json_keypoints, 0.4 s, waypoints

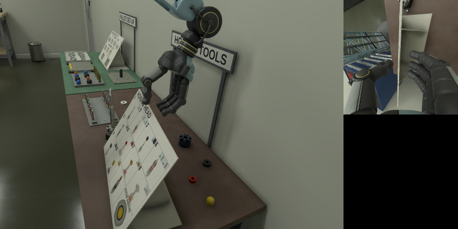R 547 -464 287, -35 32 -88, 64 -61 -47, 39, tips 0 -32 176, 30 30 178, 0 30 178, -30 30 178. Camera 15 -759 580, 80 36 -48, 45 -89 9
{"arm": {"points": [588.1, -501.6, 393.1, 528.0, -445.5, 300.9, 565.4, -481.7, 273.3], "thumb": [0.0, -31.9, 175.8], "index": [30.3, 30.3, 177.8], "middle": [0.0, 30.3, 177.8], "ring": [-30.3, 30.3, 177.8]}}

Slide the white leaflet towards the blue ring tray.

{"arm": {"points": [573.8, -486.8, 362.5, 517.9, -435.3, 267.0, 546.5, -462.7, 246.0], "thumb": [0.0, -23.7, 175.8], "index": [30.3, 23.4, 177.8], "middle": [0.0, 23.4, 177.8], "ring": [-30.3, 23.4, 177.8]}}
